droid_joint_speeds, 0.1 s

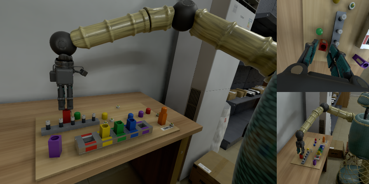R joints 115 -10 58 73 -52 -67 -6, 739 301 101, 0 -1 -100, -96 28 0, 39. Torso joints 504. Camera 162 448 355, 69 -65 -30, -65 -75 13

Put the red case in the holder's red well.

[0.01, 0.00, 0.00, 0.01, 0.00, 0.00, 0.00, 0.65, 0.000]
